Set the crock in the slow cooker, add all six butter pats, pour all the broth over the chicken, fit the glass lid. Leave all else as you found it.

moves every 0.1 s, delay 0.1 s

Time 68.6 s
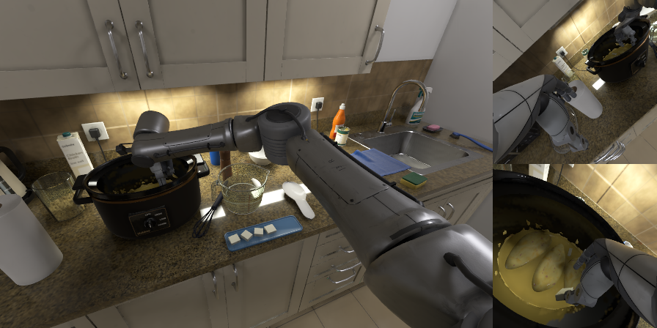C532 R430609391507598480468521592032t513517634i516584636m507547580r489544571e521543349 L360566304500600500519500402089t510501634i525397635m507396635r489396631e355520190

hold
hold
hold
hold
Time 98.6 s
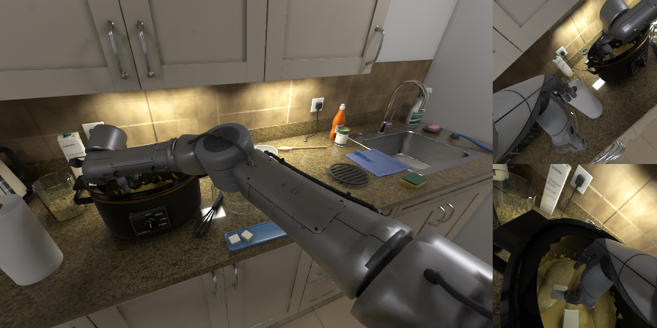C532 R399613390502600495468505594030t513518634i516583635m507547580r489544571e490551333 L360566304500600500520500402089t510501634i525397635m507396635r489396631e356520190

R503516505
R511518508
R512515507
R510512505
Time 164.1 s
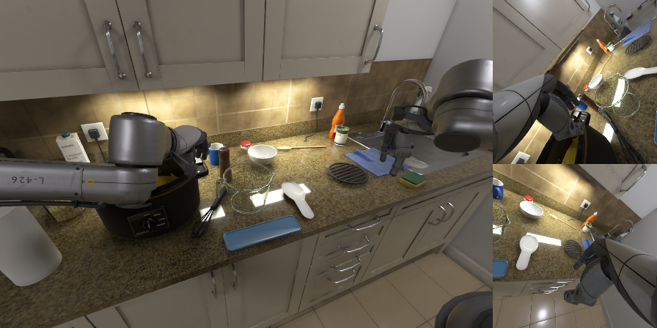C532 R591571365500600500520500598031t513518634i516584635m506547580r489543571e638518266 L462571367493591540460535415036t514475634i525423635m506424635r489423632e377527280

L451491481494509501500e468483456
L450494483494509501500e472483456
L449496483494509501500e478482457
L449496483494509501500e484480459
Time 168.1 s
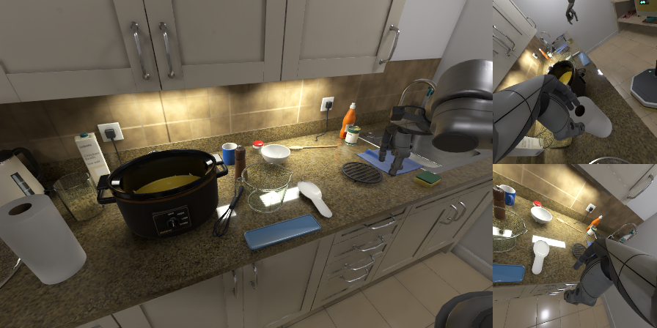C532 R590571365500600500520500598031t513518634i516584635m506547580r489543571e638518266 L353564331500600500410500456035t514475634i525424635m506424635r489423632e354523242

B519559499
B518557500
B517552500
B515545500
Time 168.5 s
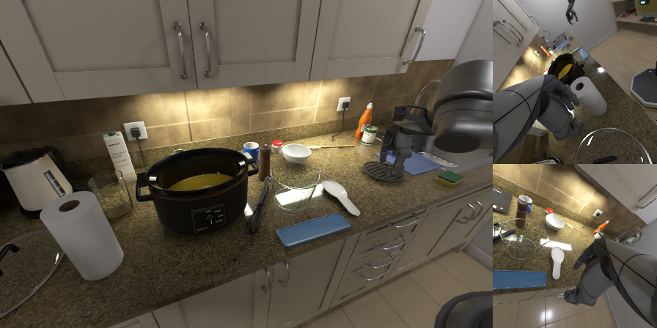C532 R591571365500600500520500598031t513518634i516584635m506547580r489543571e639518266 L353564331500600500410500457035t514475634i525424635m506424635r489423632e355523242

B511536500
L504498499 B507525500
B504513500
hold
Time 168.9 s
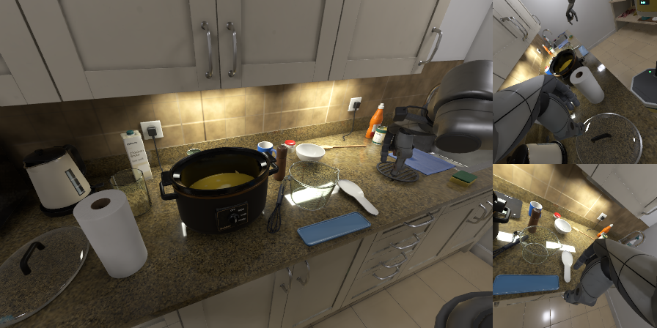C532 R592571365500600500520500598031t513518634i516584635m506547580r489543571e641518266 L354564331501600500410501457035t514475634i525424635m506424635r489423632e357523242

hold
hold
hold
hold
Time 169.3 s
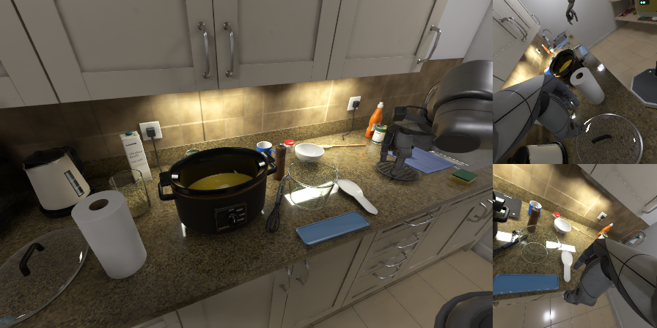C532 R591572365500600500520500598031t513518634i516584635m506547580r489543571e638518266 L353564331500600500410500456035t514475634i525424635m506424635r489423632e354523241

hold
hold
hold
hold
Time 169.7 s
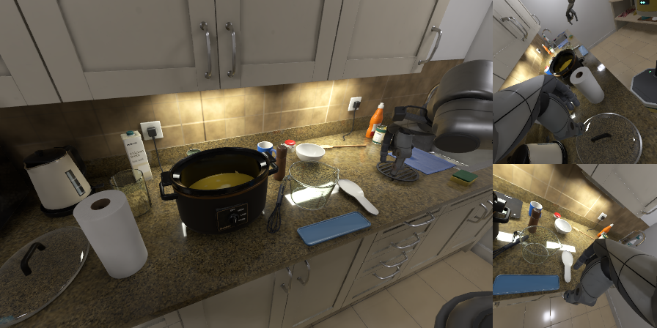C532 R591571365500600500520500598031t513518634i516584635m506547580r489543571e639518266 L353564331500600500410500456035t514475634i525424635m506424635r489423632e355523242

L501503499
L499522502500503500500
L497542505500506500500
L496551508500508500500e501522517
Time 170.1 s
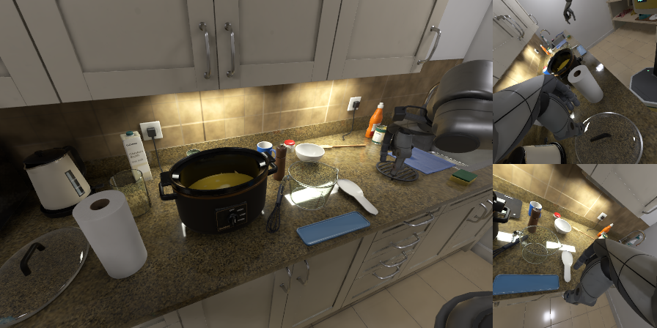C532 R591571365500600500520500598031t513518634i516584635m506547580r489543571e638518266 L353574332500600499408500461035t514475634i525424635m506424635r489423632e354528244

L497551508501508500500e501522519
L498551508501506500500e501525520
L497550508500505501500e504526520
L496549509500503501500e505528522
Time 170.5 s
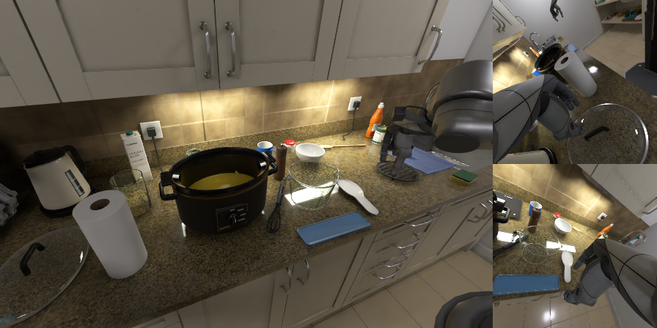C532 R591571365500600500520500598031t513518634i516584635m506547580r489543571e639518266 L351597336500600500405500470035t514475634i525424635m506424635r489423632e355538252

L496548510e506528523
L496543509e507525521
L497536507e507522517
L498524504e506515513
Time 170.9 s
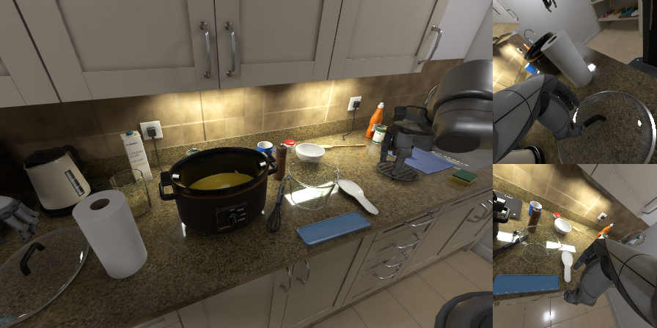C532 R591571365500600500520500598031t513518634i516584635m506547580r489543571e639518266 L350616341500600499404500471035t514475634i525424635m506424635r489423632e357549259

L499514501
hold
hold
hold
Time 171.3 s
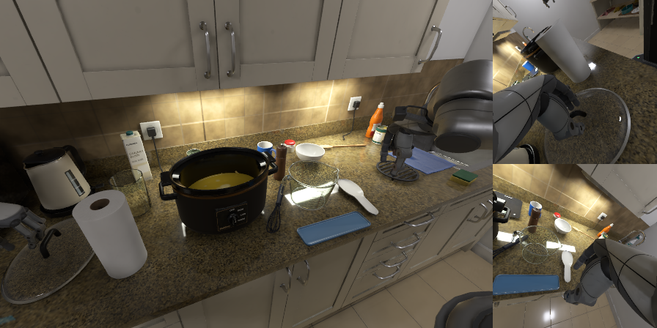C532 R591571365500600500520500598031t513518634i516584635m506547580r489543571e639518266 L349620342500600500404500471035t514475634i525424635m506424635r489423632e358551261

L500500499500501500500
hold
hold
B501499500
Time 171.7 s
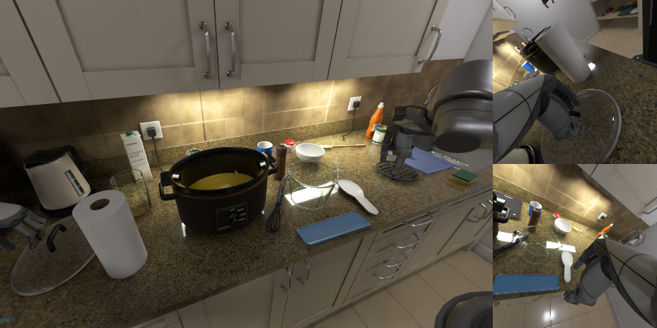C532 R591571365500600500520500598031t513518634i516584635m506547580r489543571e639518266 L349620342500600500404500472035t514475634i525424635m506424635r489423632e358551261

B508495500
B520487500
B530480500
B532478500
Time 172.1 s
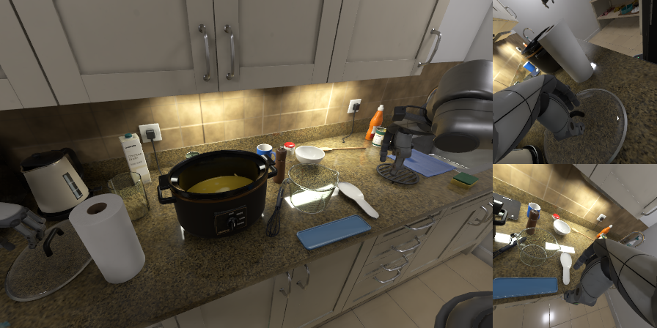C531 R591570366500600501520499598031t513518634i516584635m506547580r489543571e639519269 L349620343500600500404500472035t514475634i525424635m506424635r489423632e359552265

L503500503 B527482500
B515490500
hold
hold
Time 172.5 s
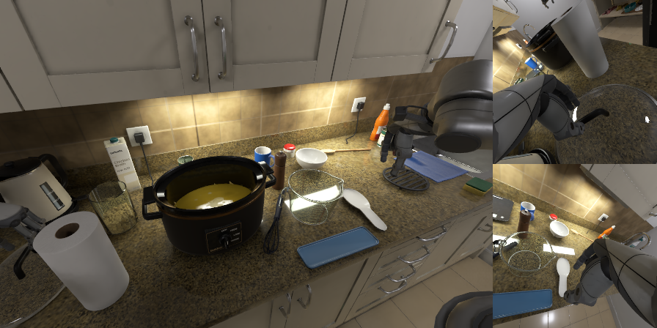C532 R591572363500600499520501598031t513518634i516584635m506547580r489543571e638518262 L349620340500600499404499472035t514475634i525424635m506424635r489423632e357550257

hold
hold
hold
hold
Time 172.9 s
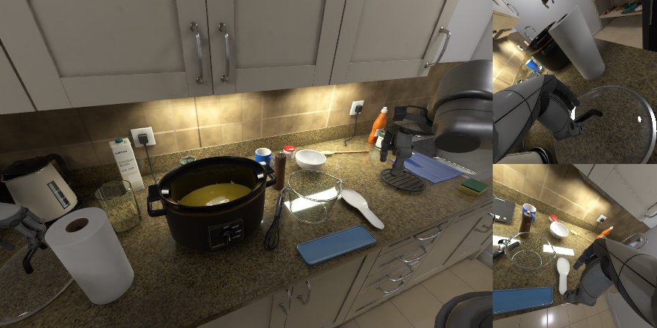C532 R591571365500600500520500598031t513518634i516584635m506547580r489543571e639518266 L349620342500600500404500472035t514475634i525424635m506424635r489423632e359551262

L501498498
hold
hold
L499508498r500501500
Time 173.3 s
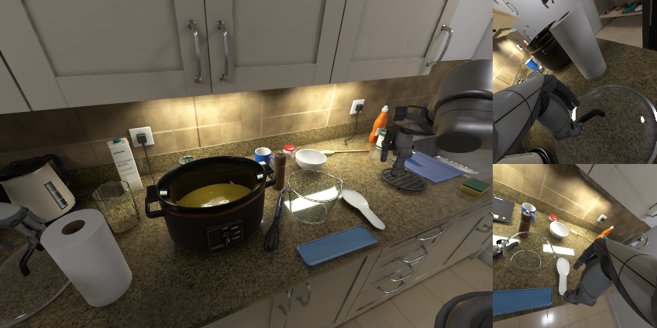C532 R591571365500600500520500598031t513518634i516584635m506547580r489543571e639518266 L349620342500600500404500472035t514475634i525424635m506424635r489423632e358551262

L500518499t500497500i500503500m500503500r500503500
L500519499t500496500i500502500m500501500
L500515498t500500501i500501500
L500511497t500501500
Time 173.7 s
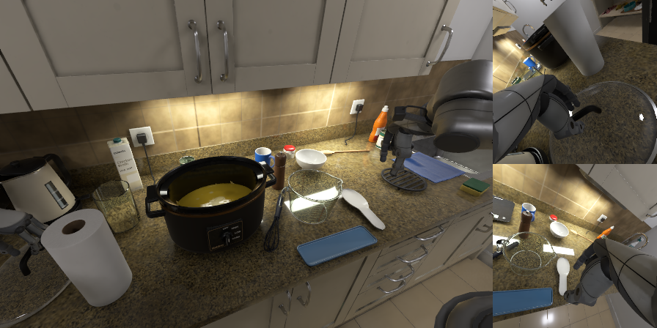C532 R591571365500600500520500598031t513518634i516584635m506547580r489543571e639518265 L349628341500600499404500472031t515473634i525426635m506425635r489426631e359555262

L500507497t500493499i500504500m500503500
Lt500499500i500501500m500501500
Lt500497500i500502500
Lt500501500i500501500m500501500r500502500
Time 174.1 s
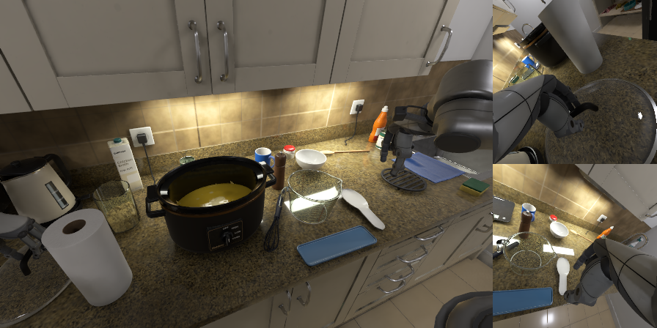C532 R591571365500600500520500598031t513518634i516584635m506547580r489543571e639518266 L349630341500600500404500472027t515471634i525428635m506426635r489426631e359557262

Lt501497500i500504500m500504500r500505500
Lt501497500i500504500r500505500
Li500505500m500504500r500506500
Lt500497500i500505500m500504500r500505500
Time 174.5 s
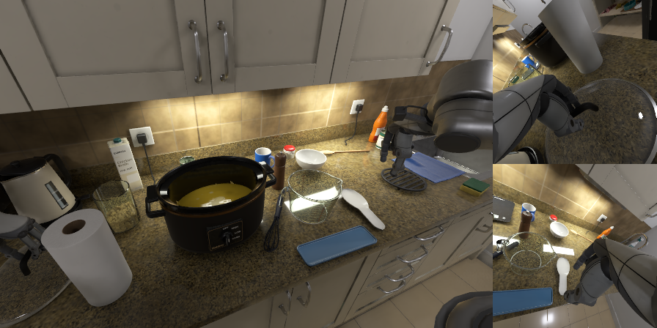C532 R591571365500600500520500598031t513518634i516584635m506547580r489543571e639518266 L349630341500600500404500472020t516467634i525432635m506430635r489432632e359557262

Lt500497500i500505500m500504500r500506500
Lt500497500i500501500m500504500r500501500
Lt500497500m500504500
Lt500497500m500504500r500499499
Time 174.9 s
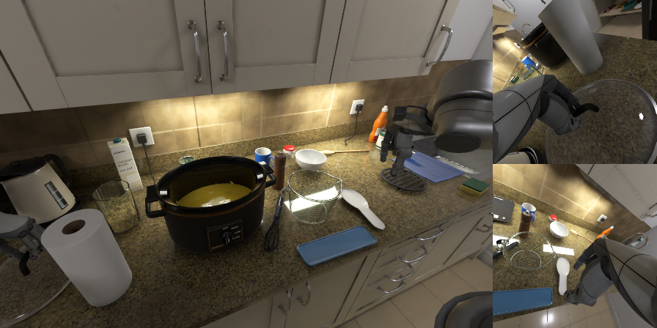C532 R591571365500600500520500598031t513518634i516584635m506547580r489543571e638518266 L349630341500600500404500472013t516464634i525435636m506435635r489434632e358557262

Lt500497500i500499500m500499500
Lt501496500m500499500
Lt500497499i500503499m500502499
Lt501491497i499507498m500505499r500501500
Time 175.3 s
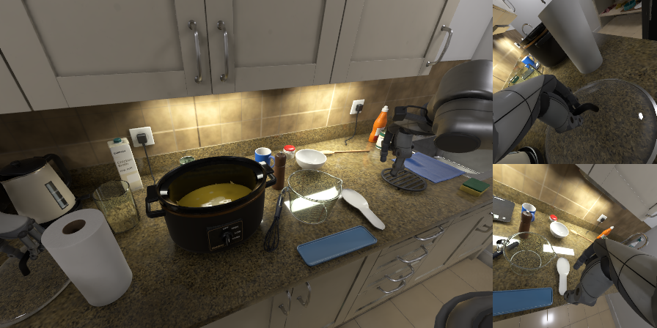C532 R591571365500600500520500598031t513518634i516584635m506547580r489543571e639518266 L349630341500600500404500472011t517462634i525435635m506435635r489433631e359557262

Lt501484494i499510497m500507498r500502499
Lt501484494
Lt501484494i499509497
Lt501484494m500506497
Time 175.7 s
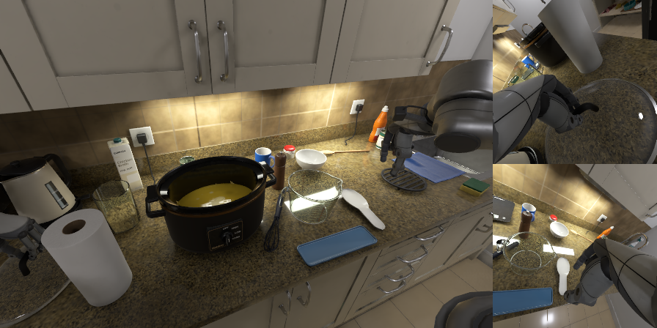C532 R591571365500600500520500598031t513518634i516584635m506547580r489543571e639518266 L349630341500600500404500472007t517460633i525437635m507437635r489434631e359557262

Lt501485494
Lt501485494
L501498499t501485495m499506498
Lt501485495
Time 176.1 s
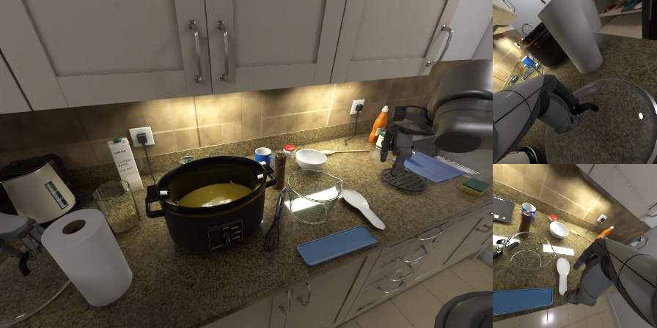C532 R591571365500600500520500598031t513518634i516584635m506547580r489543571e639518266 L349630341500600500404500472007t517460633i525437635m507437635r489434631e359557262

Lt501484495
Lt501484494
L501494498t501484494
L501490497t501484494
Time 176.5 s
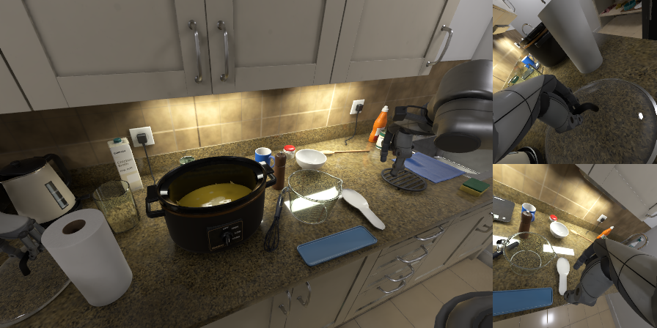C532 R591571365500600500520500598031t513518634i516584635m506547580r489543571e639518265 L349630341500600499404500472007t517460634i525437635m506437636r489434631e359556262

L502485495t501484494m500506497
L503482493t501484494
L503482492t501484494e497488495
L503485494t501485494
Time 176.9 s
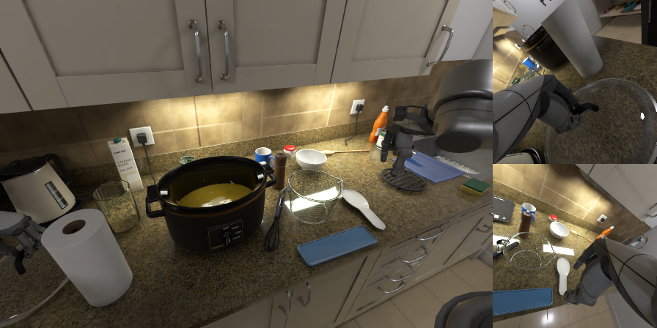C532 R591571365500600500520500598031t513518634i516584635m506547580r489543571e639518265 L350624339500600500404500472007t517460634i525437635m507437636r489434631e357552258

L502491497t501484494
L501496498t501485495
Lt501485495
Lt501485495
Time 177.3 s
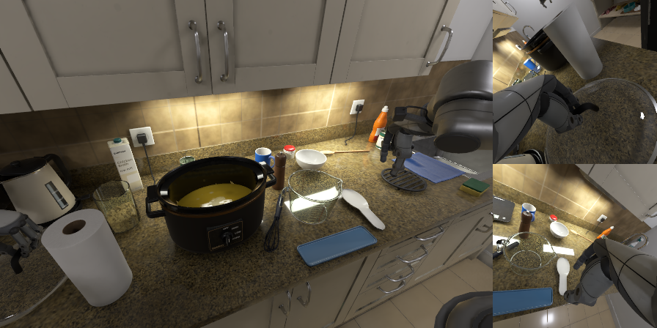C532 R591571365500600500520500598031t513518634i516584635m506547580r489543571e639518265 L350623338500600500404500472007t517460634i525437635m507437636r489434631e356551257

Lt501484494
Lt501484494
Lt501484494
L502496499t501485494
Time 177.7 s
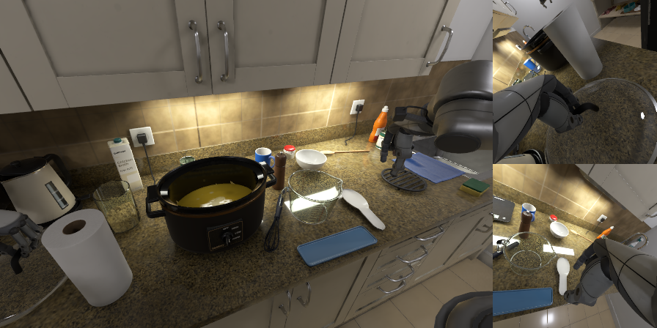C532 R591571365500600500520500598031t513518634i516584635m506547580r489543571e639518265 L350623338500600500404500472007t517460634i525437635m507437636r489434631e356551257

Lt501485495
Lt501485495
Lt501485495m499507497
Lt501484494
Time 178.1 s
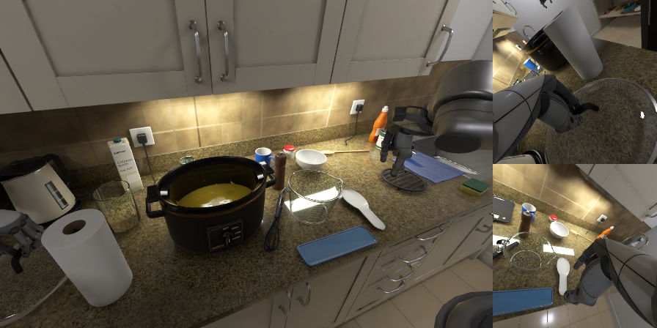C532 R591571365500600500520500598031t513518634i516584635m506547580r489543571e639518265 L351623338500600500404500472007t517460634i525437635m506437636r489434631e356551257

L500490491t501484494
L499480478t501484494
L499471470501499500500t501485495
L499465470501498500500t501485495
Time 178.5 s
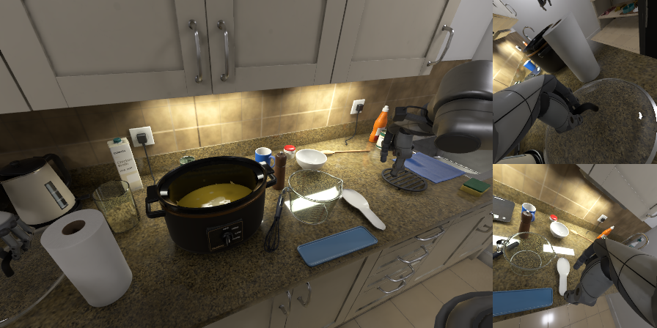C532 R591571365500600500520500598031t513518634i516584635m506547580r489543571e639518265 L350617331500600500404500471007t517460634i525437635m506437636r489435630e352546247

L500460474500497499500t501485495e494477473
L500456478499496499500t501485494e497477476
L501452481500496500500t501484494e498477476
L503448484500495500500t500484494e499478480
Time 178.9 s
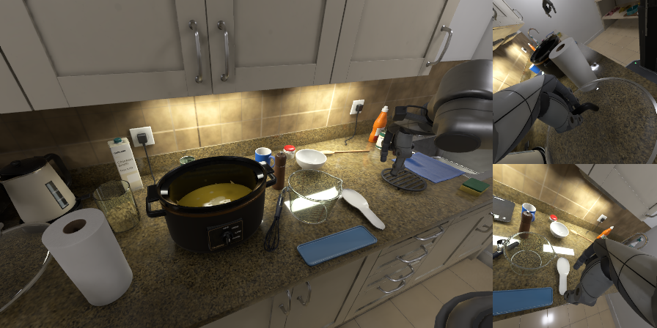C532 R591571365500600500520500598031t513518634i516584635m506547580r489543571e639518266 L350599321499600500406500466007t517460634i525437635m506437636r489435630e350536234

L503445487500493499500t500485495e501478483
L504445489500492499500t500485495e502480486
L508447492500491500500t500485494m500507496r500500501e503481487
L513452496500490500500t500484494e503483491
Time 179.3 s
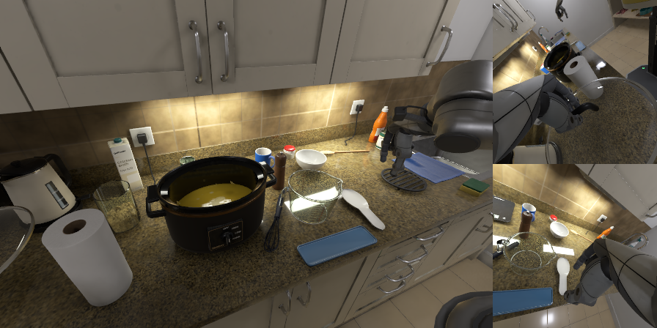C532 R591571365500600500520500598031t513518634i516584635m506547580r489543571e639518266 L352576317500600501411500455007t517460634i525437635m506437636r489434631e350526225

L519459502500488500500t500485494r500501500e504484492
L526468507500486500500t500485495r500503499
L534478512500485500500t500485495
L542487516500484500500t500485495r500502500
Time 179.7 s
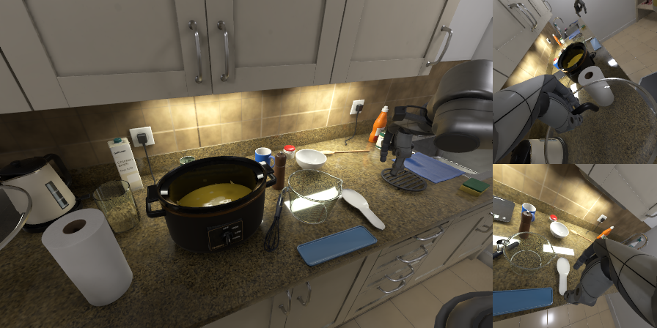C532 R591571365500600500520500598031t513518634i516584635m506547580r489543571e639518266 L362563320499600500422499438007t517461634i525437635m506437635r489435631e352521221

L547492519501482500500t500485495r500501500
L549494520501482499500t500484494e505489507
L549495520501482499500t500484494r500502499e506488512
L549495521501482500500t500484494e507488517
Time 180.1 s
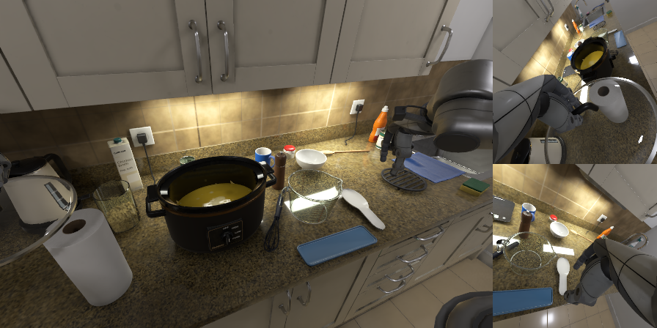C532 R591571365500600500520500598031t513518634i516584635m506547580r489543571e639518266 L383561329500600499442499419007t517461634i525437635m506437635r489436631e353516224

L549496522501482500500t500484494e508488523
L549497522502482500500t500485494r500501500e510488528
L548498523502483500500t500485494e513487532
L547500524501484500500t500485495e516488538
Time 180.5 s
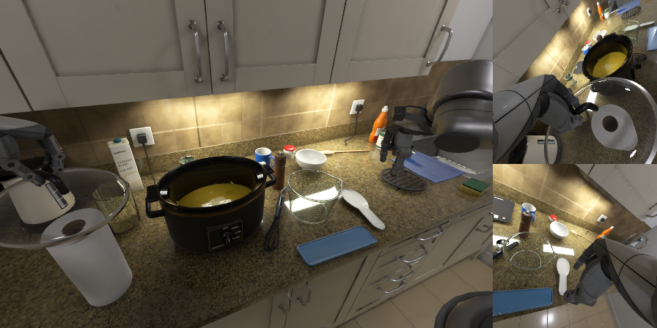C532 R591571365500600500520500598031t513518634i516584635m506547580r489543571e639518266 L404561339499600500466500406007t517461633i525437635m506437635r489435631e358510235

L547500525501485500500t500485495r500502499e519489542
L547501525501485500500t500485495e523489544
L546501525501485500500t500484494e527490546
L546501525501485501500t500484494r500501500e531492547
